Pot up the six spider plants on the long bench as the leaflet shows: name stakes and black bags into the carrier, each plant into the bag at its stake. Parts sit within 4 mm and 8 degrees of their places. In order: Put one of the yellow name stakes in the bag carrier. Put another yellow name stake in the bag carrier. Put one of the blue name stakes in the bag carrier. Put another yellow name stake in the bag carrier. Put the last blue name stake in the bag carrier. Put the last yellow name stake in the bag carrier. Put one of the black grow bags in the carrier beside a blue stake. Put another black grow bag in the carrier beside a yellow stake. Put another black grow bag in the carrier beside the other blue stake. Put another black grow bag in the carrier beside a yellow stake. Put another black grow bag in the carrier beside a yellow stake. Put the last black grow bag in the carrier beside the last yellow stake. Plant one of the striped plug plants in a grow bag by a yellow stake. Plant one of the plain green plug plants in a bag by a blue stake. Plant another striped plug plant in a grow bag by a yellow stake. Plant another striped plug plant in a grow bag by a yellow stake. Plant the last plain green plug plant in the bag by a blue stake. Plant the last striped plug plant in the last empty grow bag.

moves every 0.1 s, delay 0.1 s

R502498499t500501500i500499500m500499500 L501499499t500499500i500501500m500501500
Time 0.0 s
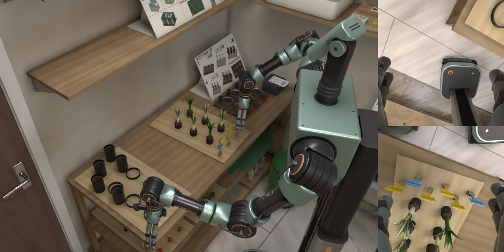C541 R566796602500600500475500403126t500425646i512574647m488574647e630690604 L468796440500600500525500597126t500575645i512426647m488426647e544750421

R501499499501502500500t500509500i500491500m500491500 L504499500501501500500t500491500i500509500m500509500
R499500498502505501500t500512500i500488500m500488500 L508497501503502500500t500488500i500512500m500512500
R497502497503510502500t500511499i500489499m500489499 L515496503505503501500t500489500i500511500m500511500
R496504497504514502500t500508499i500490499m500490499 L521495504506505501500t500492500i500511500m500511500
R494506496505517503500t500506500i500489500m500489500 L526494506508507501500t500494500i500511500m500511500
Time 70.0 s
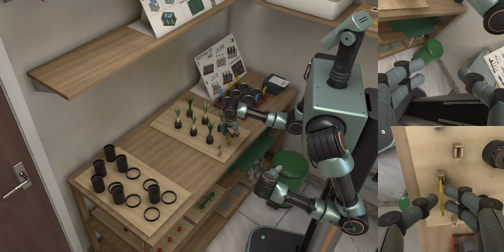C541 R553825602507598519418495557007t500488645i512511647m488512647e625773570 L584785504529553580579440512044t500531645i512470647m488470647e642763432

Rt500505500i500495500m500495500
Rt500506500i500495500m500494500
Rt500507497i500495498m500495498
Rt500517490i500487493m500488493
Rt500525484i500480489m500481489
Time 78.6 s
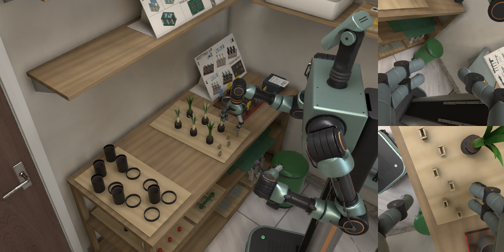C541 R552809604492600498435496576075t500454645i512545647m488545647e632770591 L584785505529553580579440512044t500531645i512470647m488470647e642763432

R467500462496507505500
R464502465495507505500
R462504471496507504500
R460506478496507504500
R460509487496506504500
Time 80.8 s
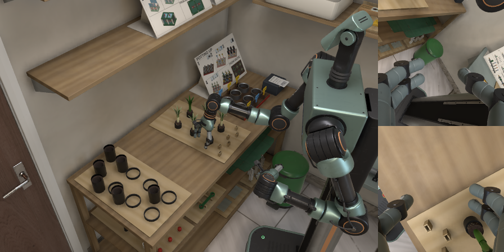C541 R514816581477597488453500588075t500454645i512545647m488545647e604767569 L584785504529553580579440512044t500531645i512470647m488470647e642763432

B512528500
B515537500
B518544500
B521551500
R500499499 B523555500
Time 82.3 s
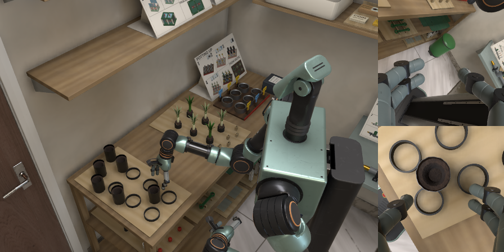C541 R463816515477597488453500588075t500454645i512545647m488545647e553768503 L533785438529553580579440511044t500531645i512470647m488470647e592763366

B505512500
hold
hold
hold
hold
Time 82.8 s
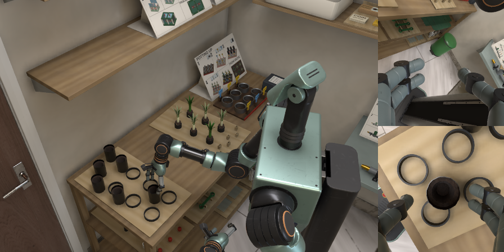C541 R459816510477597488453500588075t500454645i512545647m488545647e549768498 L530785433529553580579440512044t500531645i512470647m488470647e588763361

hold
hold
hold
hold
R500506501t500503500i500498500m500497500
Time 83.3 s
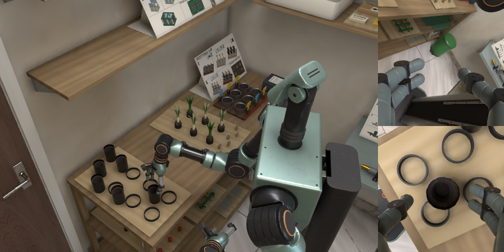C541 R458816510477597488453500588075t500454645i512545647m488545647e549767498 L529785433529553580579440512044t500531645i512470647m488470647e587763361

R499513501m500498500
R499517501t500509500i500494500m500494500
R500518500t500505500
R501517500t500505500i500495500m500495500
R501514500t500505500i500495500m500495500
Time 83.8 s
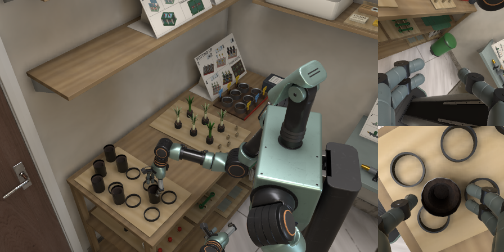C541 R458824510477597488453500588063t500460645i512541647m488541647e549767499 L530785433529553580579440512044t500531645i512470647m488470647e588763361

R501508500i500495500m500495500
Rt500505500i500495500m500495500
Rt500499500i500495500m500495500
Rt500499500i500495500m500499500
R501499500t500506499i500497499m500497499
Rt500514498i500494499m500493499
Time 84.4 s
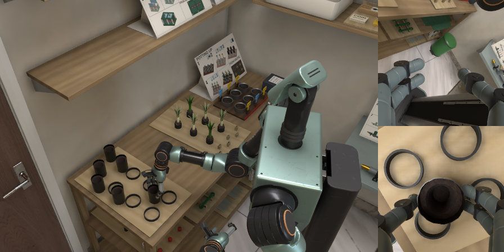C541 R458828510477597488453500588053t500463646i512533647m488534647e549767499 L530785433529553580579440512044t500531645i512470647m488470647e588763361

Rt500520496i500490498m500488498
Rt500517496i500488498m500487498
R501497500t500517495i500486497m500485497
R501489500
R501480501500501500500
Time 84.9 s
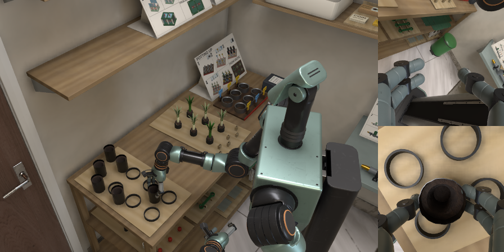C541 R458827510477597488453500588050t500467645i512534647m488534646e549767499 L530785433529553580579440512044t500531645i512470647m488470647e588763361

R503474505
R505471511500502499500
R508469523500503499500
R512468534500505499500
R515470542499506499500
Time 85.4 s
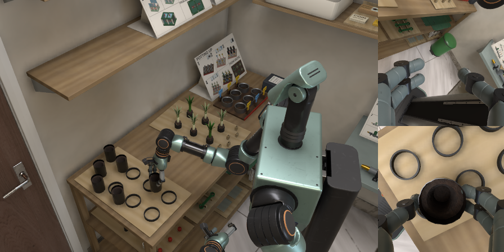C541 R461812518478597489457500590050t500467645i512534647m488534646e549767503 L530785433529553580579440512044t500531645i512470647m488470647e588763361

R516473545499507499500
R517474548500508499500
R517477546500508499500
R518477547499508499500
R518478546499509499500
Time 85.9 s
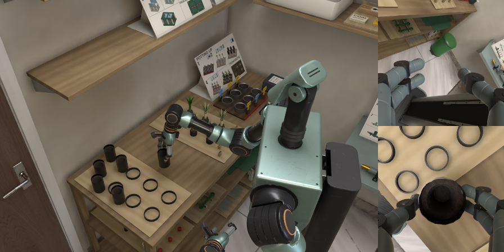C541 R470798543478597491470502595049t500467645i512534647m488534646e555764525 L530785433529553580579440512044t500531645i512470647m488470647e588763361

R518478546500510499500
R519477547500510499500
R520477546500510499500
R520477545501511499500
R520476545501511499500
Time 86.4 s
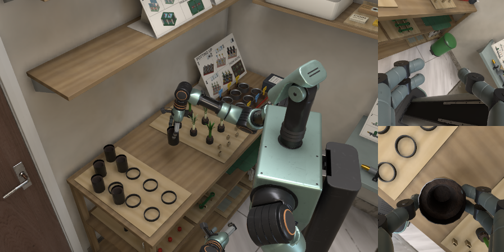C541 R480786570478597495489503599049t500467645i512534647m488534646e564752547 L530785433529553580579440512044t500531645i512470647m488470647e588763361

R521476543501511500500
R522475545501512500500
R522476543501512500500
R523475543501512500500
R524475543501512500500
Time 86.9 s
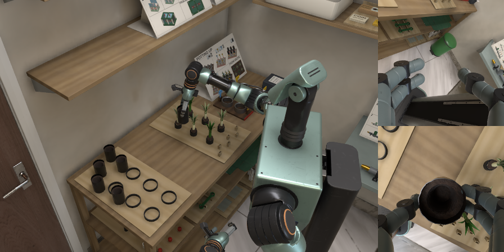C541 R491774595478598501511502599049t500467645i512534647m488534646e574737562 L530785433529553580579440512044t500531645i512470647m488470647e588763361

R525475542501512500500
R525475541502512501500
R526476541502512501500
R527477540501512501500
R529478540501512501500
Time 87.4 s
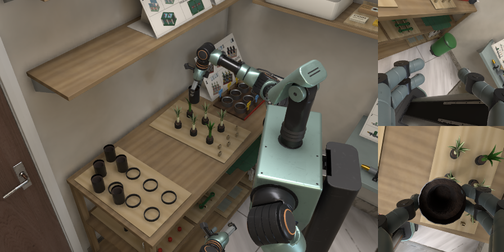C541 R505761619478597507534501594049t500467645i512534647m488534646e581722570 L530785433529553580579440512044t500531645i512470647m488470647e587763361

R531480539501512501500
R531484538502511501500
R530488534502510500500
R526492526501509500500
R519495517501506500500
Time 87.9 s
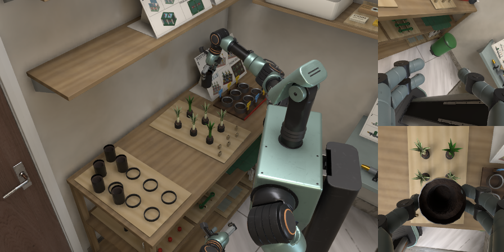C541 R522753640479597513553500585049t500467645i512534647m488534646e584712573 L530785433529553580579440512044t500531645i512470647m488470647e587763360

R510497507501503500500
hold
R501499498
hold
B501499499
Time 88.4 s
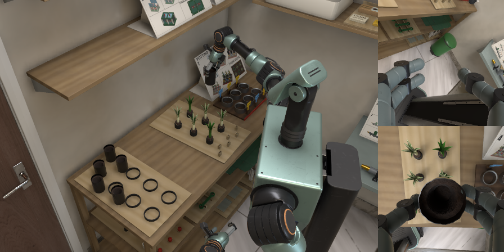C541 R525753644479597515557500582049t500467645i512534647m488534646e585710573 L530785433529553580579440512044t500531645i512470647m488470647e587763360

B505494492
B514483479
B523472466
R498503506499500500500 B531463455
B535457449
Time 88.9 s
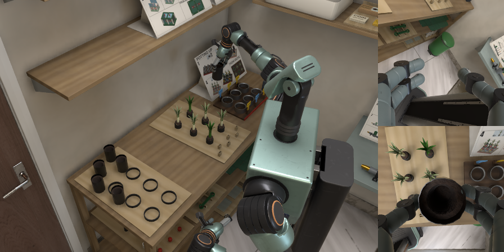C541 R538751656480597517563499578049t500467645i512534647m488534646e589711580 L526785446535553578580440505044t500531645i512470647m488470647e580763368

B536455447
B533458449
B528465456
B520475468
B510487483
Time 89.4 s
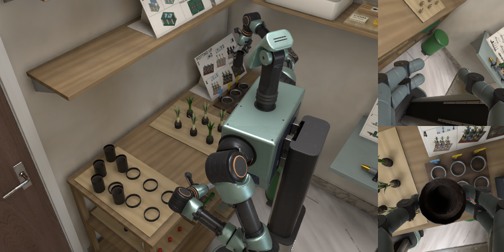C541 R569754691484597519576500565049t500467645i512534647m488534646e606710604 L519785486548554569579440491044t500531645i512470647m488470647e557763397

hold
hold
hold
hold
hold
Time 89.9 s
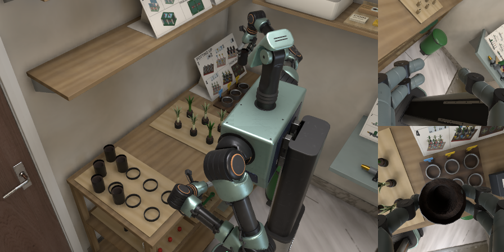C541 R573751690484597520577499564049t500467645i512534647m488534646e610710606 L519785486550553569579440489044t500531645i512470647m488470647e554763400

hold
hold
hold
hold
hold
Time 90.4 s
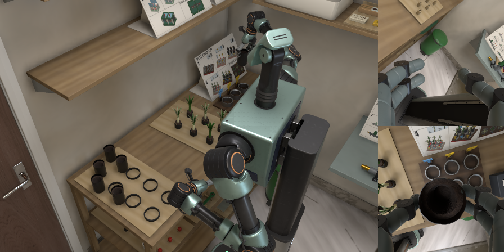C541 R572753691484597520577500564049t500467645i512534647m488534646e610711607 L519785488550553569579440490044t500531645i512470647m488470647e554763401

R501500499 L500500499
R500504499e499505500 L500504500e501505502
R500508499e500510500 L500509500e501510502
R500512498e500515500 L500513498e501515501
R501515498e500518500 L500517498e501518500
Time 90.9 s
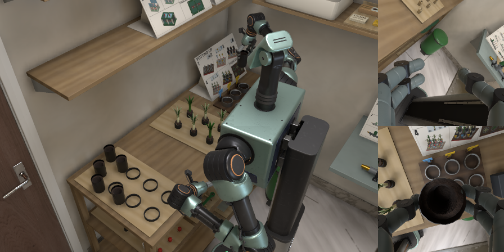C541 R572756692484597519577500564049t500467645i512534647m488534646e609713607 L519788488550553569579440490044t500531645i512470647m488470647e554765402

R501519497e500520500 L501521498e502520501
R501523498e501522500 L501525498e502520502
R500524498e500523500 L500525499e501521501
R500520499e500521500 L500521499e501521501
R500517499e500520500 L500519499e501520501
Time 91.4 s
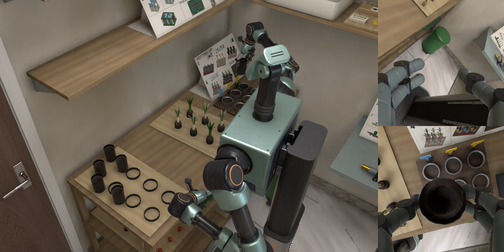C541 R572769691484597519577500564049t500467645i512534647m488534646e610724606 L519801488550553569579440490044t500531645i512470647m488470647e555776402

R500518498e500520500 L500519498e501520501
R501517498e500520500 L501518498e501520501
R501517498e500520500 L501519498e501520501
R501519498e500521500 L500521498e501521501
R500518498e500521500 L500520499e500521501
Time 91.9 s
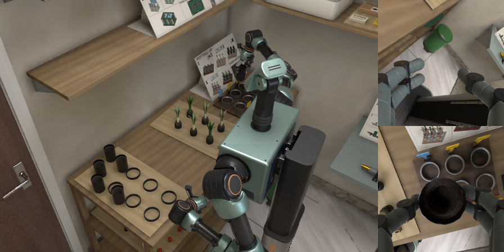C541 R572780691484597520577500564049t500467645i512534647m488534646e610735606 L519812487550553569579440490044t500531645i512470647m488470647e555787402

R500518498e499521500 L500519499e501521501
R500517498e499520500 L500518499e500520501
R501519498e499521500 L500520498e501520501
R501517499e500520500 L500519498e501520501
R501518499e500520500 L501519498e501520501
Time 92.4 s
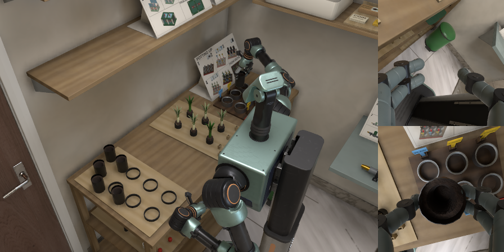C541 R572791691484597519577500564049t500467645i512534647m488534646e610747606 L519823487550553569579440490044t500531645i512470647m488470647e554798402

R500518498e500520500 L501519499e501520501
R500519498e500520500 L500520499e501520501
R500517498e499520500 L500519499e500520501
R500517498e499520500 L500518499e500520501
R500518498e500520500 L500519498e500520501
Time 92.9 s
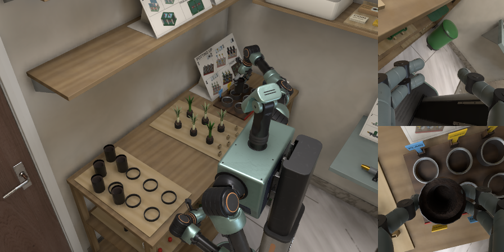C541 R572802691484597520577500564049t500467645i512534647m488534646e610758607 L519834487550553569579440490044t500531645i512470647m488470647e555809402

R501518499e500520500 L500519498e500520500
R501516499e499520500 L500519499e501520501
R500514498e499519501 L501516499e500520501
R500509498e499515501 L500510499e500517500
R501504498e499509500 L500505498e499510500
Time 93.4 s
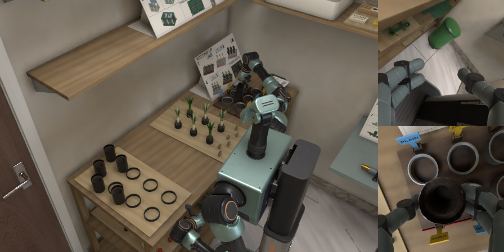C541 R572812691484597519577500564049t500467645i512534647m488534646e610769607 L519844487550553569579440490044t500531645i512470647m488470647e554821402

hold
hold
hold
L500501499
hold
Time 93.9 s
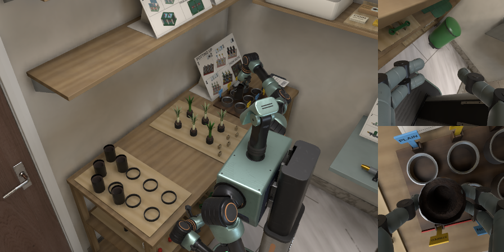C541 R572813691484597520577500564049t500467645i512534647m488534646e610771607 L519845487550553569579440489044t500531645i512470647m488470647e554823402

R504498500500501500500
R512499504500503500500
R522501508500504500500
R533504511501506500500
R536506511501508500500
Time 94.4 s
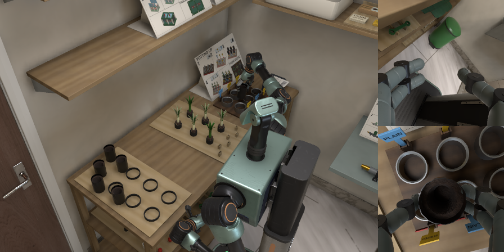C541 R579813694485597520580500560049t500467645i512534647m488534646e610770607 L519845487550553569579440490044t500531645i512470647m488470647e554823402

R530506508500506500500
R518505504500504500500
R508502501
hold
hold
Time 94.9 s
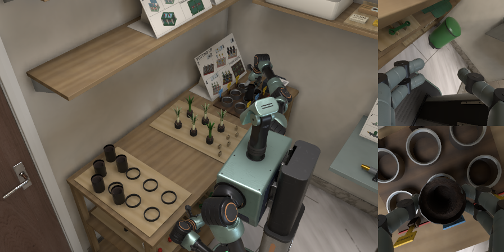C541 R591817698487597521585500553049t500467645i512534647m488534646e610768607 L519845487550553569579440490044t500531645i512470647m488470647e554823402

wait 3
R500498498
hold
R500497498
hold
hold
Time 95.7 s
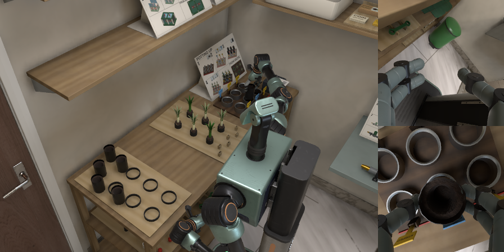C541 R590817698487597521585500553049t500467645i512534647m488534646e611768607 L519845487550553569579440490044t500531645i512470647m488470647e554823402

R500505498501500501500
R500511498502500501500
R500515498502500501500
R500515498
R500514498
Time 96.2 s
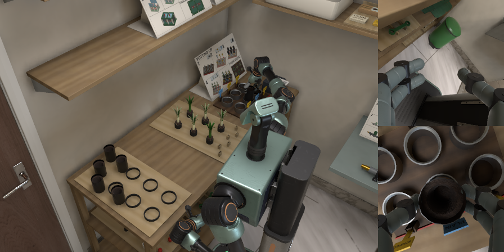C541 R590821698486596523585500553049t500467645i512534647m488534646e614768606 L519845487550553569579440490044t500531645i512470647m488470647e554823402

R500513499t500513497i500490498m500489498
R500507499t500504499i500496499m500496499
Rt500499500i500501500m500501500
R501498498t500498500i500502500m500502500
Rt500497500i500503500m500503500
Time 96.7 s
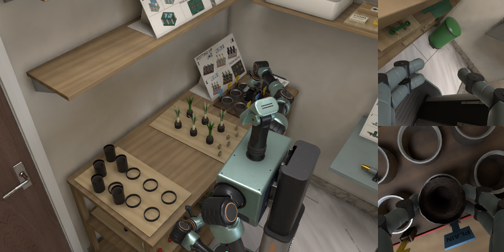C541 R590827698486596524585500553052t500466645i512534647m488535646e613771605 L519845487550553569579440490044t500531645i512470647m488470647e554823402

Rt500497500i500504500m500504500
Rt500494500i500506500m500505500
Ri500504500
hold
hold
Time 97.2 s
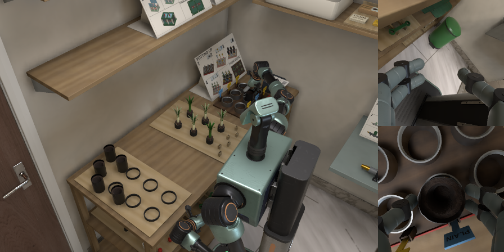C541 R590827697486596524585500553064t500460645i512540647m488540646e613771605 L519845487550553569579440490044t500531645i512470647m488470647e554823402

hold
hold
R500489499
R500478499t500496500i500504500m500504500
R499471498t500495500i500505500m500505500
R497470497500499500500
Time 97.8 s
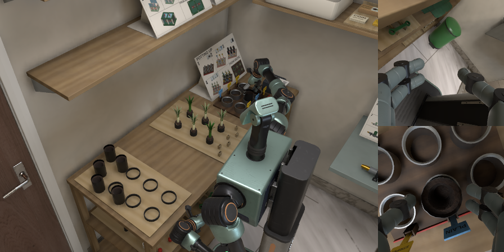C541 R590821698486596524585500553069t500456645i512543647m488543646e614769606 L519845487550553569579440490044t500531645i512470647m488470647e554823402

R490473495499497500500
R481477491499496501500
R469480487499494502500
R460482483499492502500
R454485480499490502500
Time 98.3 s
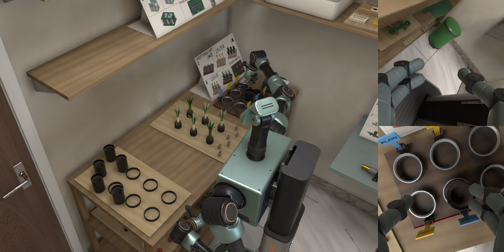C541 R579808693482596521580502559074t500454645i512545647m488545646e613766606 L519845487550553569579440490044t500531645i512470647m488470647e554823402

R453489479499489502500
R453491478498489503500
R453493478498489503500
R453493477499489503500
R453494476499489503500
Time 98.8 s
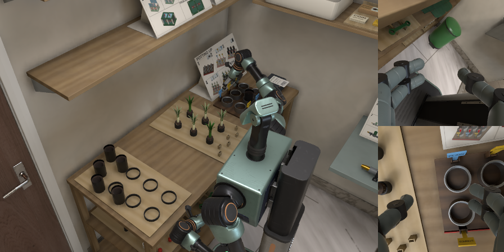C541 R552804682474596514566507575075t500454645i512545647m488545646e604773608 L519845487550553569579440490044t500531645i512470647m488470647e554823402

R454494475499489503500
R454495474499488503500
R454495473499488503500
R454495472499488503500
R456496471499488503500
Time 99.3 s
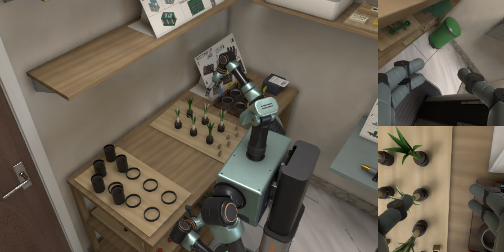C541 R526801668467594506548511587075t500454645i512545647m488545646e589781608 L519845487550553569579440490044t500531645i512470647m488470647e554823402

R457496470499488504500
R458496469500488504500
R459497469500488503500
R458498468500488503500
R457497466501488503500
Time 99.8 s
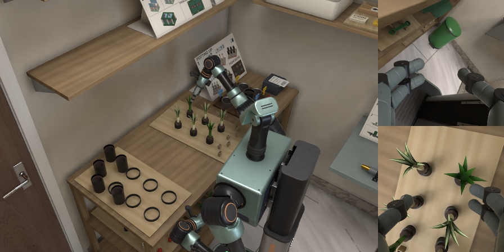C541 R502800652461592497526514596075t500454645i512545647m488545646e573787604 L519845487550553569579440490044t500531645i512470647m488470647e554823402

R459498465501489503500
R461498466501490503500
R461499465502490503500 L501499499
R461500464502490503500
R462501464502490503500
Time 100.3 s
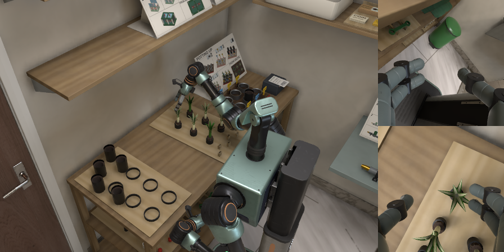C541 R479800633458590491505512599075t500454645i512545647m488545646e555791596 L519845487550553569579440490044t500531645i512470647m488470647e554823402

R462501463502491502500
R463502463502491502500
R462503461502491502500
R463503461502492502500
R463503461502492502500
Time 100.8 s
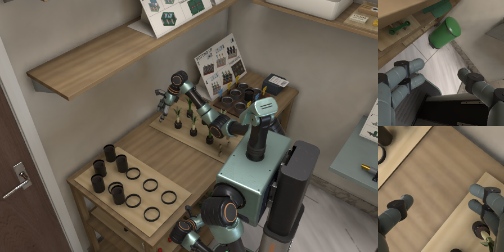C541 R458802613456589486487509599075t500454645i512545647m488545646e538794584 L519845487550553569579440490044t500531645i512470647m488470647e554823402

R465505462502492502500
R465506461502492502500
R466507460502492501500
R467508459502492501500
R469509459502493502500
